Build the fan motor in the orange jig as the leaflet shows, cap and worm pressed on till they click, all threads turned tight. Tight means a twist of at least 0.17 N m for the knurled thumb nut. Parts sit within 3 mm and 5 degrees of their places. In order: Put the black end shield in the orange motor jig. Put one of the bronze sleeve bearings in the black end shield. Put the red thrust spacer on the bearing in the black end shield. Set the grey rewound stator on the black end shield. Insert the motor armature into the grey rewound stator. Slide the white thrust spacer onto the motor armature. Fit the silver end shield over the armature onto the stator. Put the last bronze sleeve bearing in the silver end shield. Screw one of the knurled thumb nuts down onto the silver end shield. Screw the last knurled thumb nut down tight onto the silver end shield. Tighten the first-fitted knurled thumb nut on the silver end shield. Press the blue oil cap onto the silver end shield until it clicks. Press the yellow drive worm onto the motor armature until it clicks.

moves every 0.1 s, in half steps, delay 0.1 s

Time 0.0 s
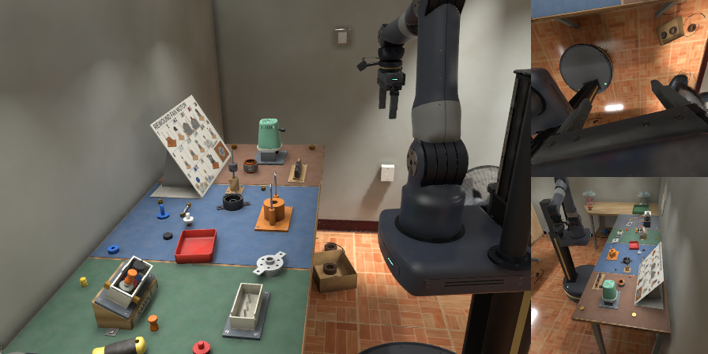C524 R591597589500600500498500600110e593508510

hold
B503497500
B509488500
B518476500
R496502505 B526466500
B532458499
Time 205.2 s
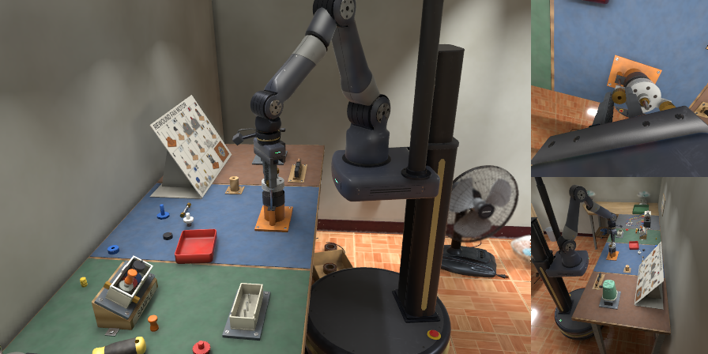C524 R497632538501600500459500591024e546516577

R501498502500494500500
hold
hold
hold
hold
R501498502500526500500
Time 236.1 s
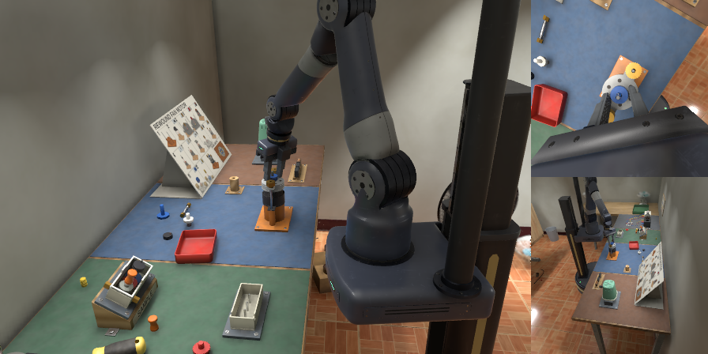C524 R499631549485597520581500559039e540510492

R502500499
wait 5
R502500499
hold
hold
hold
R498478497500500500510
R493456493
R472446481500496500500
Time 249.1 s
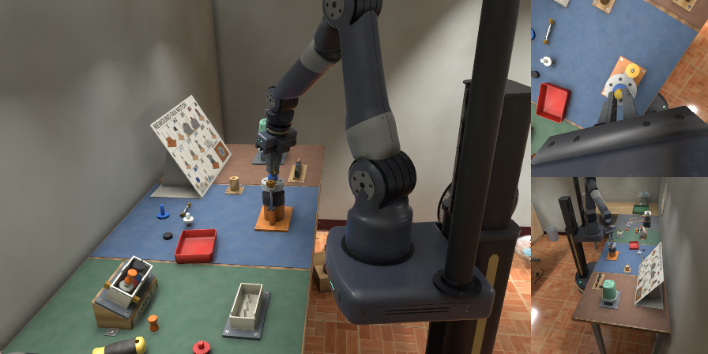C524 R499626549486597519581500559013e542509488

R500508500
R500508500
R500500500
hold
R500500500
hold
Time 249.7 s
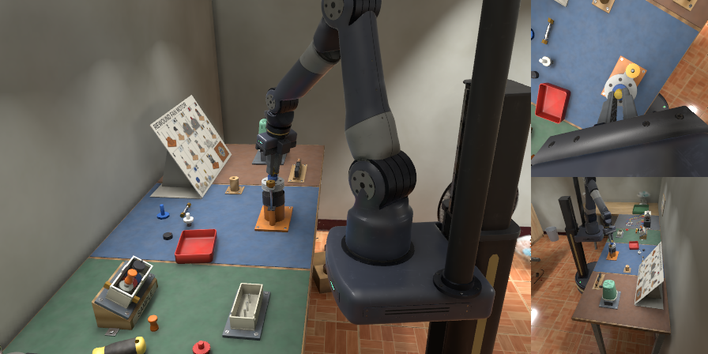C524 R499627549486597519581500559013e542509489

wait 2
R500504500
R500510500
R500514500
R500518500
R500520500
R500522500
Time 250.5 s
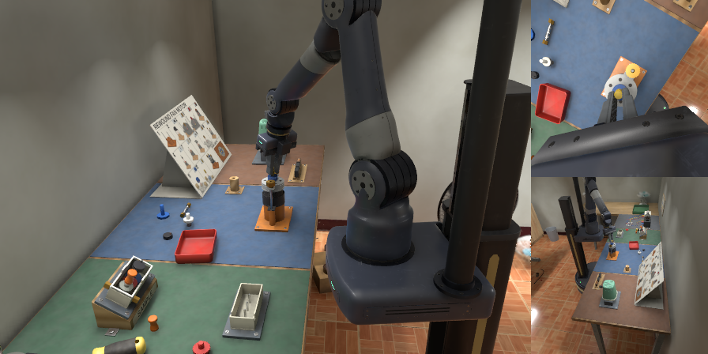C524 R499627549485597520581500559013e542509489

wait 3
R500508500
R500500500
R500498500
hold
hold
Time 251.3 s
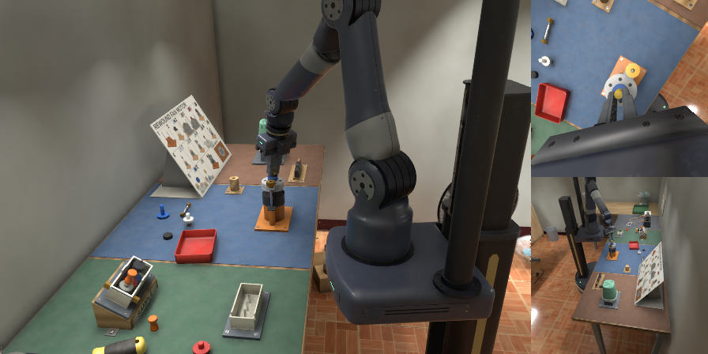C524 R499627549486597519581500559013e542510489

R500496500
hold
R500496500
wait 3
R500500500
R500502500500500500511
R500502500
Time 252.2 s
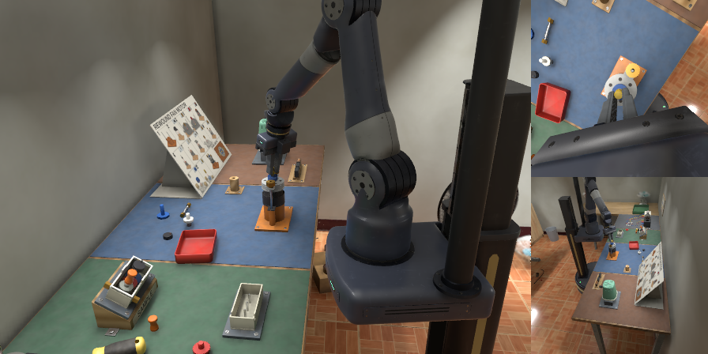C524 R499626549486597519581500559013e542509489

hold
hold
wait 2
R502480499
R502458499500500500536
R500434500
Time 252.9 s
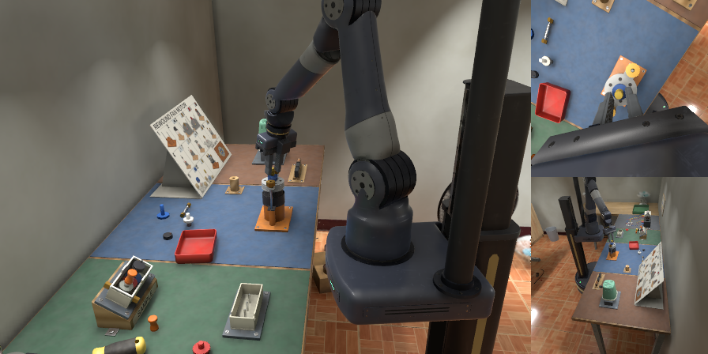C524 R499626549486597519581500559024e542509488

R500420500
R502422499
R502430499
R500450500
R500470500
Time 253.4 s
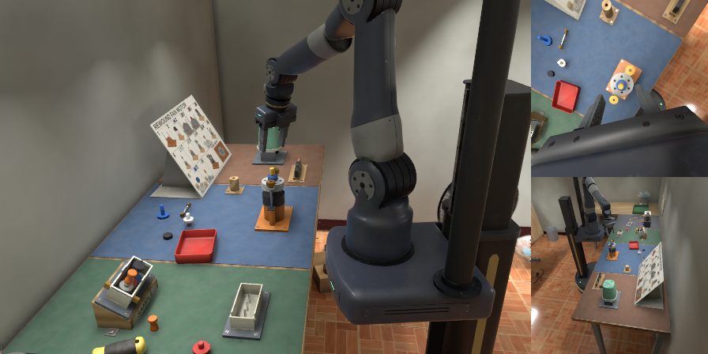C524 R499606549486597519581500559060e550506478

R500486500
hold
hold
hold
hold
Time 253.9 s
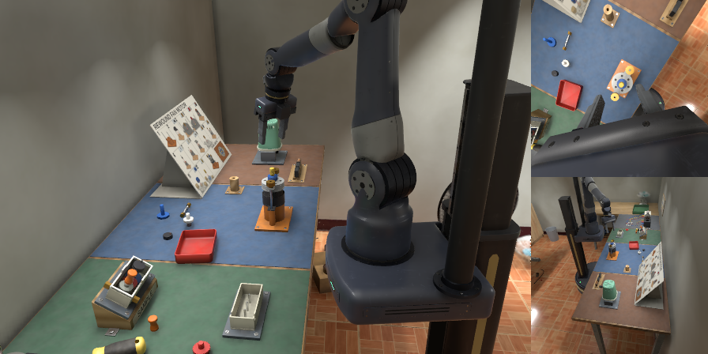C524 R499602549486597519581500559060e551506476

hold
hold
hold
hold
hold
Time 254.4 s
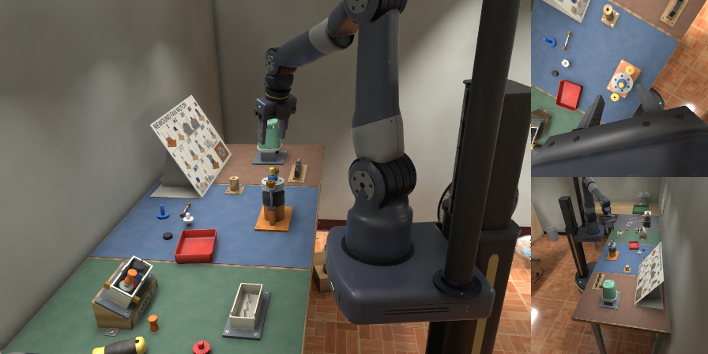C524 R499602549486597519581500559060e551506476

hold
hold
R500500500
done
